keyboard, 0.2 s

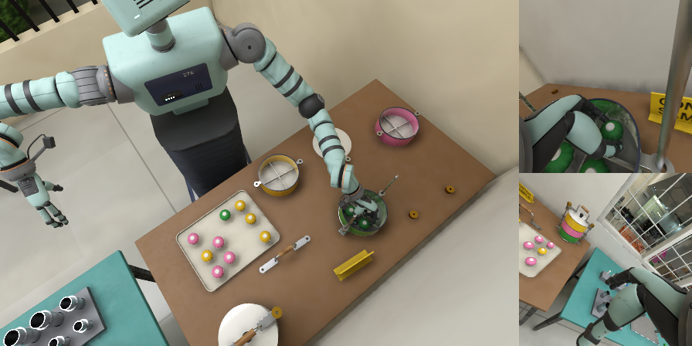R -550 686 245, 0 100 0, 36 0 -93, 81, tips 13 -10 103, 18 89 104, 3 90 105. L 298 977 267, -4 86 -50, -100 0 7, 21, tips 13 -16 104, 12 -63 105, 5 -37 56. Base. Camera 1020, -5 90 43, 100 6 0

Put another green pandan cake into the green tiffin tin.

L> z5 thumb 0 3 0 index 0 -3 0 middle 0 0 1
